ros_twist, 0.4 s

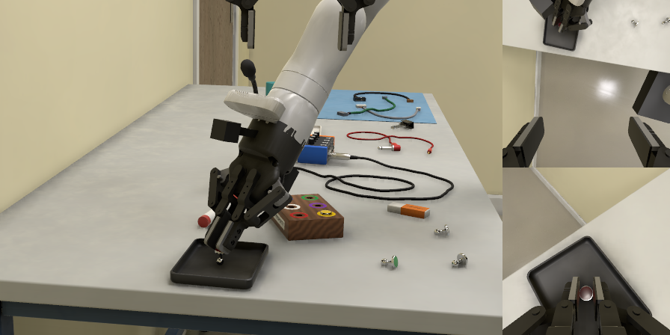R 538 217 848, 32 54 -78, 86 -51 0, 15. L 432 329 1099, 1 -1 -100, -96 -29 -1, 85. Camera 270 1121 1170, 24 -94 -25, -97 -26 2

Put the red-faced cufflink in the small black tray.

right_twist: {linear: {x: 0.000, y: 0.000, z: 0.000}, angular: {x: 0.00, y: 0.00, z: 0.00}}
right_gripper: {position: 0.040}
left_twist: {linear: {x: 0.000, y: 0.000, z: 0.000}, angular: {x: 0.00, y: 0.00, z: 0.00}}
left_gripper: {position: 0.085}
